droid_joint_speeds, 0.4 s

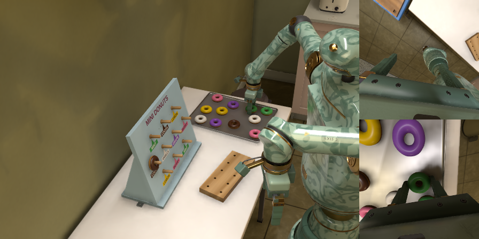R joints 20 97 -67 93 106 -41 31, 247 -600 18, 1 -1 -100, -40 -91 1, 54. L joints 11 133 6 113 164 -99 51, 359 386 434, 0 0 -100, 0 -100 0, 110. Torso joints 326. Base. Camera 567 1164 1279, 1 -80 -60, -100 1 -4

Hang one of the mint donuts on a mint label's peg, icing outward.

[0.00, 0.00, 0.00, 0.00, 0.00, 0.00, 0.00, 0.52, 0.00, 0.00, 0.00, 0.00, 0.00, 0.00, 0.00, 0.00, 0.000, 0.000, 0.000, 0.000]
